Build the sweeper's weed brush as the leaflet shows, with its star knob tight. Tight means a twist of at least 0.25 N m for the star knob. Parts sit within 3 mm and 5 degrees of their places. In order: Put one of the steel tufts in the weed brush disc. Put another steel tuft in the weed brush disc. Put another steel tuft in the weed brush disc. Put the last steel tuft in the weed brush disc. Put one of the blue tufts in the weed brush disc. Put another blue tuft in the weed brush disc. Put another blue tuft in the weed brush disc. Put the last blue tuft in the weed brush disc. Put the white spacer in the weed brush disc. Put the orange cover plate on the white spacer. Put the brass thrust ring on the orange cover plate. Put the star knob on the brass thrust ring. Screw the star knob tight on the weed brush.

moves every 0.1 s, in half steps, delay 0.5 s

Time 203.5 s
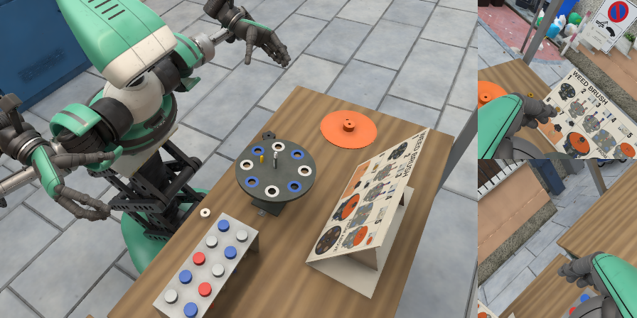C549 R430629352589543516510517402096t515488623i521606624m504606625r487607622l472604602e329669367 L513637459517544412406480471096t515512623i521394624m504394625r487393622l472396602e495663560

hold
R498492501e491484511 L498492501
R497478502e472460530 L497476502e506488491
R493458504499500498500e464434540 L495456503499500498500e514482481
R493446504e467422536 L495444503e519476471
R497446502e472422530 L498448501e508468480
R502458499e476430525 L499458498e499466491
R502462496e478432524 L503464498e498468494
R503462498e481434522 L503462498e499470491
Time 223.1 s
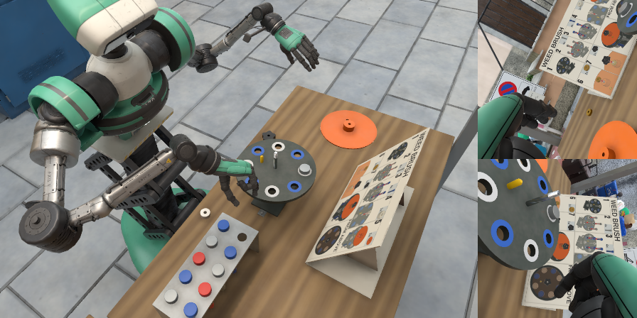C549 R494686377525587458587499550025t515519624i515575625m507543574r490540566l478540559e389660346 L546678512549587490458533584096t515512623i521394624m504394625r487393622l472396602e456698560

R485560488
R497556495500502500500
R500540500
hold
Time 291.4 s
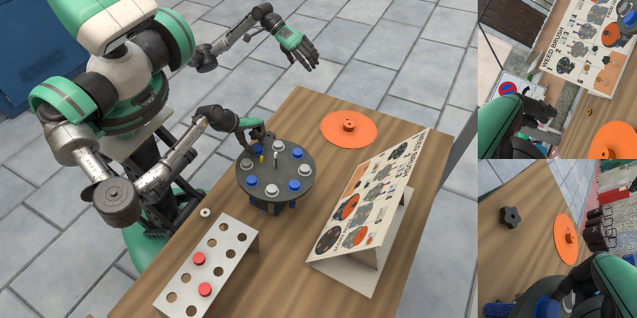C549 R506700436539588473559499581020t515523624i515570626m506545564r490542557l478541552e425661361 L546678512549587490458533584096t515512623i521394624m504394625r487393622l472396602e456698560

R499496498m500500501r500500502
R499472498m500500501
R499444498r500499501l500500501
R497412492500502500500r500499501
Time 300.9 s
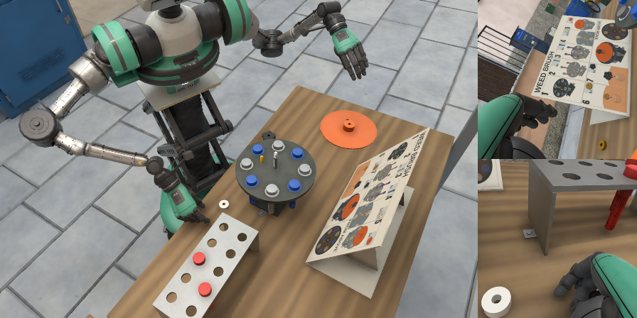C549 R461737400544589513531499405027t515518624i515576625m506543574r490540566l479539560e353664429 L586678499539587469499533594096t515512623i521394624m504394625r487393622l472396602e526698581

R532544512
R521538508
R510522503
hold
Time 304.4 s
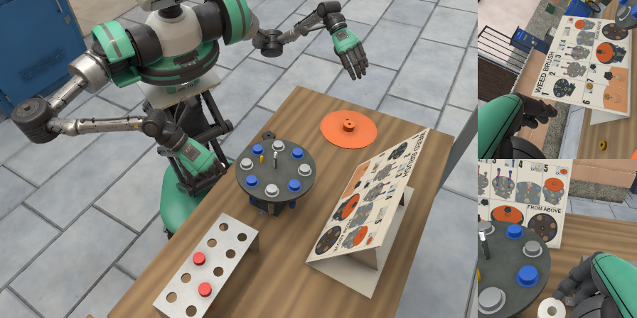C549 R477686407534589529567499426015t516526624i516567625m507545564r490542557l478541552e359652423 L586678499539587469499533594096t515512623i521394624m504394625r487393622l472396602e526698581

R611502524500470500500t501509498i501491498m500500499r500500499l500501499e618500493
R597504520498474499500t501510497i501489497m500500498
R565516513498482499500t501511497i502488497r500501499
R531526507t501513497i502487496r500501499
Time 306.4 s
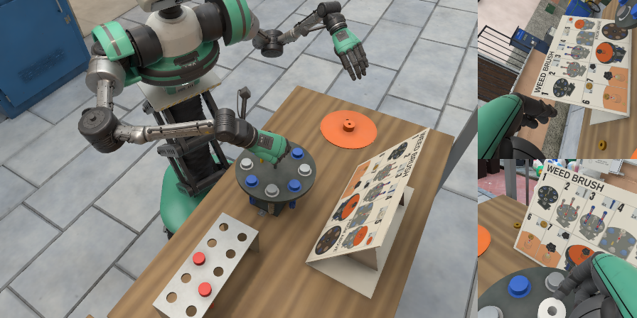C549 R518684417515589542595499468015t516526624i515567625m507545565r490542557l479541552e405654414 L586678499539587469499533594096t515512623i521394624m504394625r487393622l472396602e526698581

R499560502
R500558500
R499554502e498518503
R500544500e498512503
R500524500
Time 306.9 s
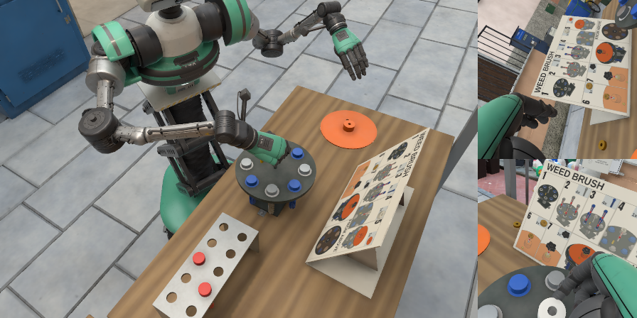C549 R518687417515589542595499468015t516526624i515567625m507545565r490542557l479541552e405655414 L586678499539587469499533594096t515512623i521394624m504394625r487393622l472396602e526698581

R500510500
hold
hold
Lm500501500
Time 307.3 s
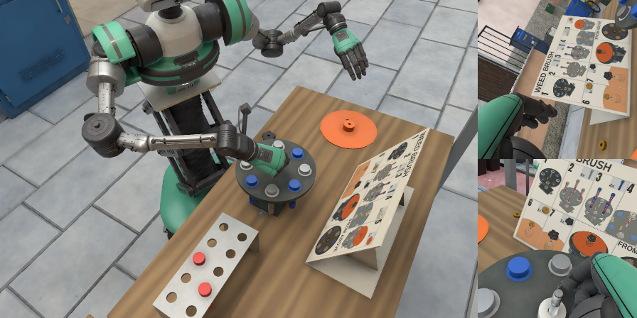C549 R518698417515589542595499468015t515526624i515567625m507545565r490542557l479541552e404660415 L586678499539587469499533594096t515512623i521394624m504394625r487393622l472396602e526698581

Li498500500m500515500r500508501l500501501
Li496500500m500547485r500538496l502520507
Li495500500m501554465r502562471l505552498
Lm502540454r502552451l507562471
Li498500500m502516466r503524452l505539452
Ll502512465
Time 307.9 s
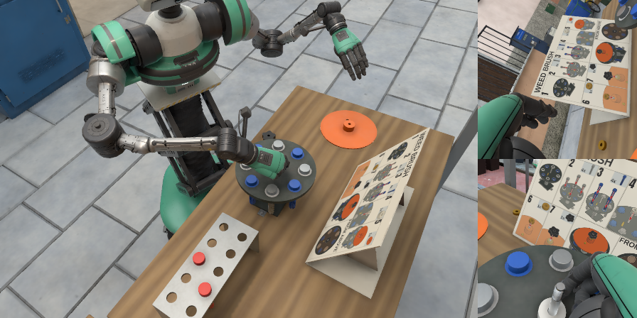C549 R518700416515589542595499468015t516526624i515567625m507545565r490542557l479541552e404661415 L586678499539587469499533594096t515512623i521394624m504395625r487393622l472396602e526698581

Lm501501495l500499484
hold
Rt501502500i500497500 L503506499502500504500t500495501i500505501m500500499l500499497
Rt499500500i500499500 L508520498505502512500t500489502i500511502
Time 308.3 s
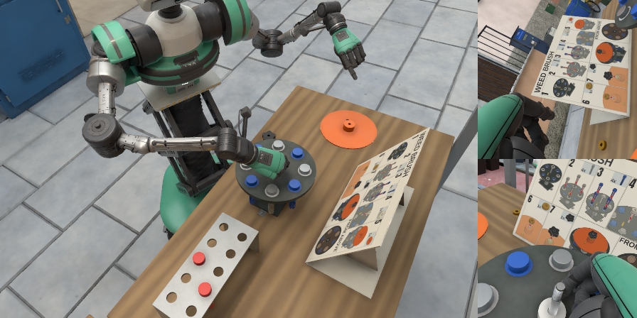C549 R518700416515589542595499468015t516526624i515567625m507545565r490542557l479541552e404661415 L586678499539587469499533594072t515512623i516396624m505454584r490459583l478459587e526698581

Rt500499500i500501500 L516538496507502523500t500488501i500512501
Rt500499500i500502500 L524556495509504531500t500488500i500513500
Rt500498500i500502500 L529568494512504539500t500490500i500511500
Rt500497500i500503500 L533576492513504545500t500490500i500505500
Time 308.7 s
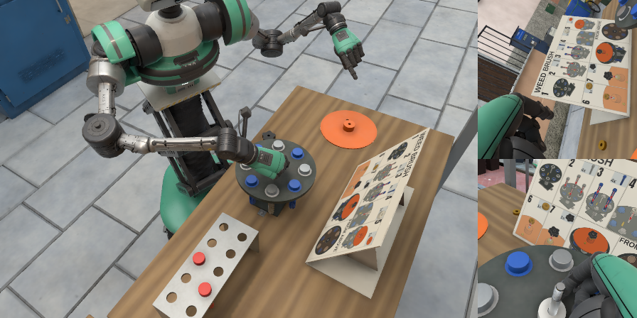C549 R518700416515589542595499468015t516526624i515567625m507545565r490542557l479541552e404661415 L586678499539587470499533594071t515512623i515395624m507456575r490460567l478461561e526698581

Rt500493500i500506500m500499503r500499502l500499502 L536580491515504546500t500495500i500505500
Rt499492500i500507500m500499506r500499504l500499504 L536584494515504546500t500497500
R497488494t499493500i500507500m500500506l500499503 L536584494515504546500t500498500i500504500r500500499
R493466484t499495500i500505500m500500505 L535586493514504548500t501486499i501514499m500500498r500500497l501500498
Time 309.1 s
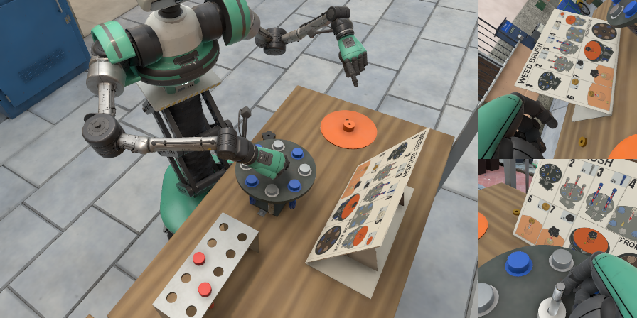C549 R518700416515589542595499468017t516525624i515569625m507545565r490542557l479541552e404661415 L588685498526593473497529596051t515499625i515409625m506456574r490460567l478461560e529696581

R490436471t500499500i500501500r500500502l500500502 L532580493513504545500t500501500i500501500m499500500r499500500l501500500
R487414460t500502500i500498500m500500502 L528572496512504539500t499502500i499496500m500500501r500500501
R469412454496500500500i500497500r500500502 L524558498511502529500t499505500m500500501
R442430452487500499500t500502500r500500502l500500502 L517544499508502521500
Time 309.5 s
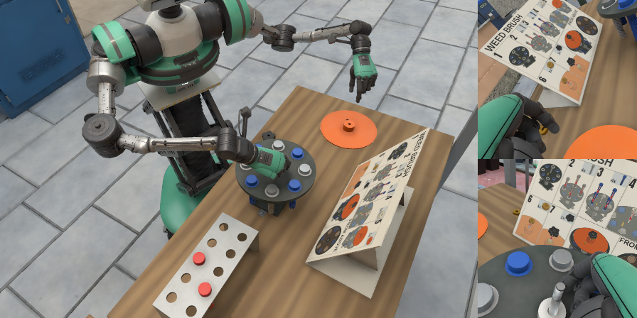C549 R518700416515589542595499468024t516519624i515574625m507544568r490541559l478540554e404661415 L594702497495598482493518598038t515490625i515417625m506456574r490460567l478461560e538690577

R414458456479500499500r500500502e420474494 L510526499506500513500
R398478461475502499500r500500502e400482501 L503510499503500506500
R390492465473502498500l501500501e393488509 L500502500
R390494465472500497500r500499501e392492518
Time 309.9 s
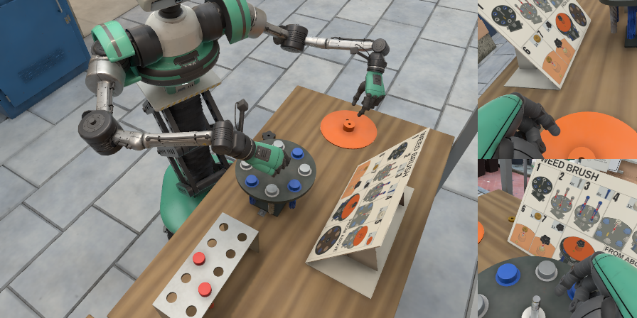C549 R517690412515589542595499468029t515516624i515578625m507544573r490541562l478540557e404657414 L599717495464593492493506600033t515487625i515421625m506456574r490460566l479461560e547685566

R390496465472500500500l501499501e394492526
R390494465472500500500e396492534
R390496465472502500500
R390498465473502498500
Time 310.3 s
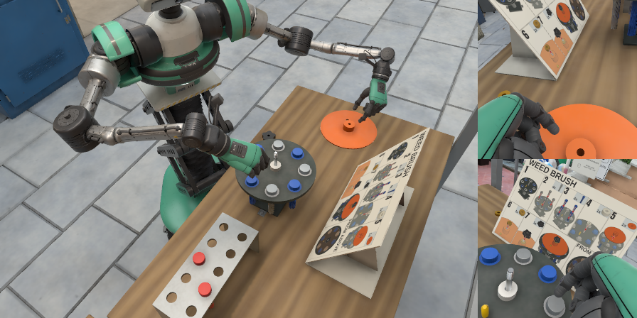C549 R499680401516595528594494467027t515518624i515576625m507544574r490541565l478540559e390652413 L601724495454588496494501600035t515488624i515418625m506456574r490460566l479461560e550683558

R393496465473502498500
R391498464472500500500
R390498465470500499500
R390498465470502499500
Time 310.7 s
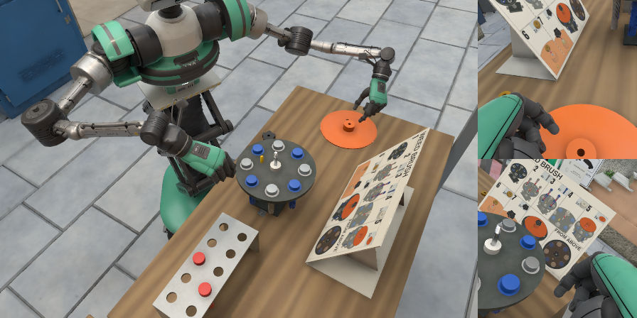C549 R477679393518598508594486469027t515518624i515576625m507544574r490540566l479539560e368650418 L601724495454589496493501600035t515488624i515418625m506456574r490460566l479461560e550683558

R390498465473502498500
R393498465473502498500
R394498463473502498500e448484576
R398498465473502498500
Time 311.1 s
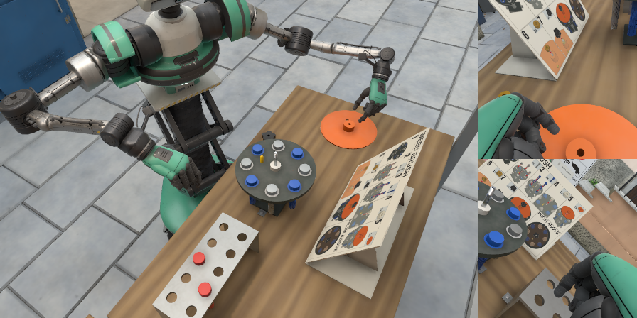C549 R458678386519598491593479470027t515518624i515576625m507544574r490540566l479539560e350648429 L601724495454589496493501600035t515488624i515418625m506456574r490460566l479461560e550683558

R411498470477500500500
R430498477481500500500
R457500486488500500500
R481500493
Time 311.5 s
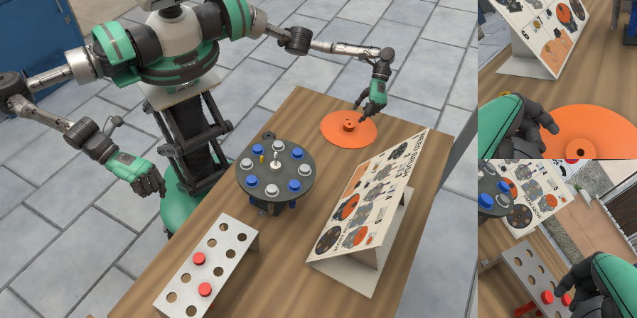C549 R434678378520593469592472474027t515518624i515576625m507544574r490540566l479539560e335644444 L601724495454589496493501600035t515488624i515418625m506456574r490460566l479461560e550683558

R497500498
hold
hold
L491516495
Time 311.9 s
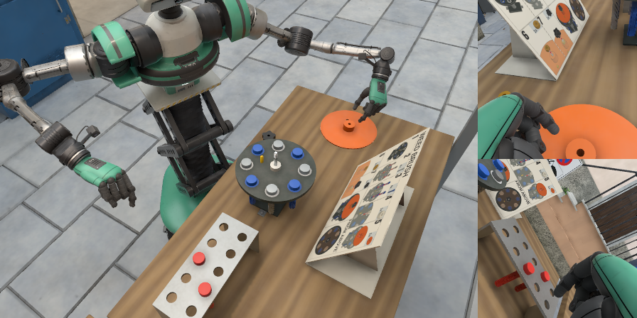C549 R417677372520587455592468478027t515518624i515576625m507544574r490540566l479539560e328642457 L601723495454589496493501600035t515488624i515418625m506456574r490460566l479461560e550684558

L482534487
L478546487
L480544491
L482538494
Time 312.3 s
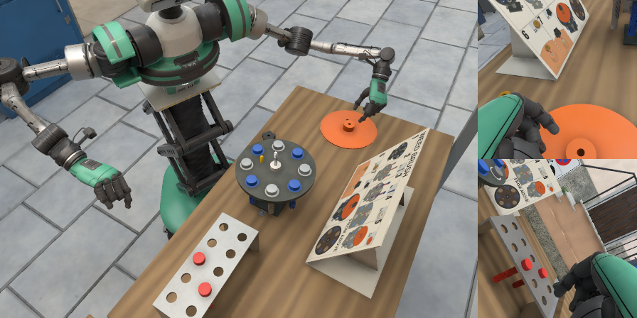C549 R416677371520587454592467479027t515518624i515576625m507544574r490540566l479539560e327642459 L601724495454589496493501600035t515488624i515418625m506456574r490460566l479461560e550684558

L483532497
L491518499
hold
L500500500
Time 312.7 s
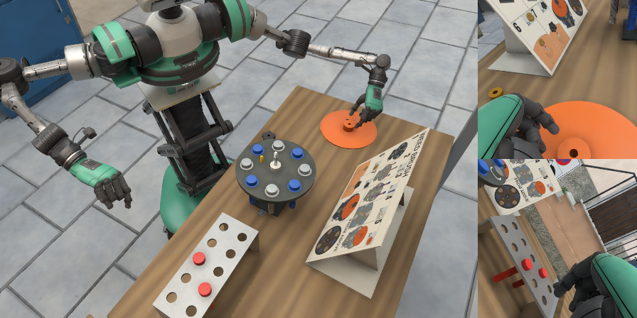C549 R416677371520587454592468479027t515518624i515576625m507544574r490540566l479539560e327642458 L598730493454589496494501600035t515488624i515418625m506456574r490460566l479461560e548686558

hold
hold
L497498501t500493500i500505500
hold
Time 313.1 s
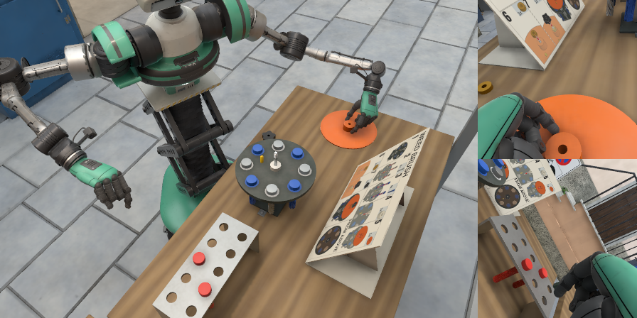C549 R416677371520587454592468479027t515518624i515576625m507544574r490540566l479539560e327642458 L595735492454589496493501600035t515488624i515418625m506456574r490460566l479461560e546689559

L498500499i500505500
L498500499t500496500i500505500
Lt500497500i500505500
Lt500496500i500505500
Lt500496500i500505500
Lt500497499i500504499
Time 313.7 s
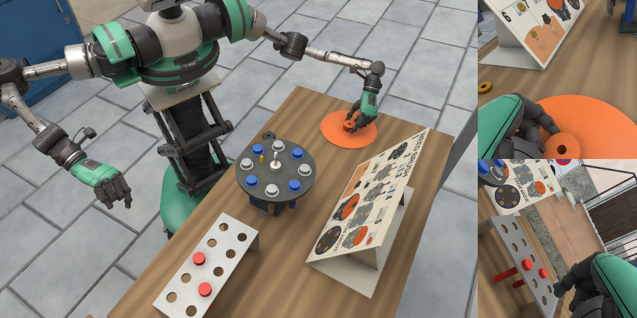C549 R416677371520587454592468479027t515518624i515576625m507544574r490540566l479539560e327642458 L595735492454589496493501600029t515483624i515422625m506456574r490460566l479461560e546689559

Lt500491498i501510498m500500498r500500498l500500498
Lt501485496i502516496m500500497r500500497l500500497
Lt501483496i502517496m500500497r500500497
Lt501483496i502517496m500500497r500500497l501500497
Lm500500497r500500497
Lm500500497r500500497l501499498
Lm500500497r500500497l500500498
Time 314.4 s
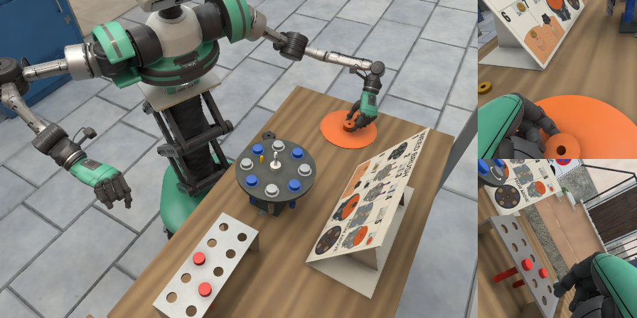C549 R416677371520587454592468479027t515518624i515576625m507544574r490540566l479539560e327642458 L595735492454589496493501600022t515479624i515427625m506456574r490460566l479461560e546689559

L500496500
L500478500m500500497r500499497l500500498
L497454498
L488428486498492499500i503517496m500500497l500499498
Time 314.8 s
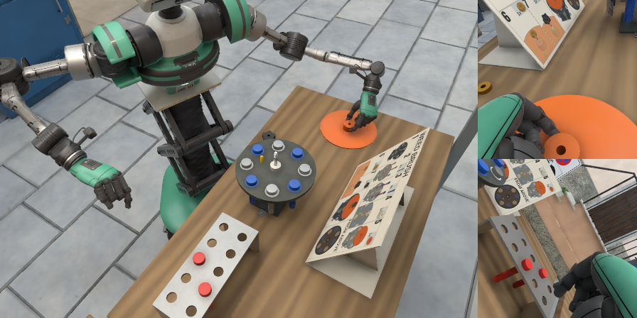C549 R416677371520587454592468479027t515518624i515576625m507544574r490540566l479539560e327642458 L595736492454589496493501600020t515478624i515429625m506456569r491460561l479460555e546689559

L474412473498484499500
L460404462500478500500m500499498r499499499l500499499
L454402456500476500500
L451404453500474500500
L450404452499474502500t504483497r500498499l500499499
